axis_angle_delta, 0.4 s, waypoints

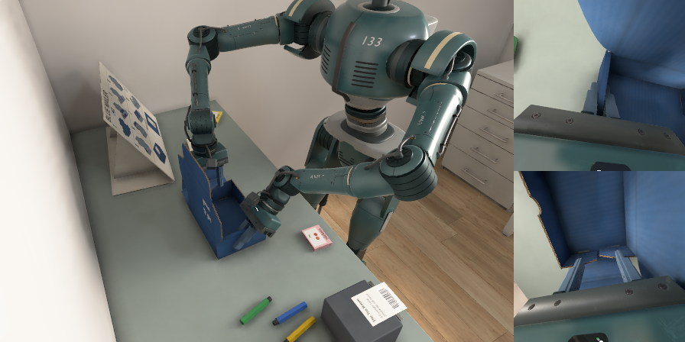R 486 -138 71, 2 5 -100, 99 -14 1, 57. L 533 52 33, 70 -13 -70, -19 -98 0, 9. Base. Camera 886 565 770, -49 -60 -63, -77 64 0

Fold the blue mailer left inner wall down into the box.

right position: -0.1 -0.1 -1.4; rotation: -0.23 0.87 0.43 1.2; gripper: 6.0
left position: 0.4 -0.2 0.1; rotation: 0.11 0.95 -0.29 3.1; gripper: 2.4
base: 0.0 0.0 0.0
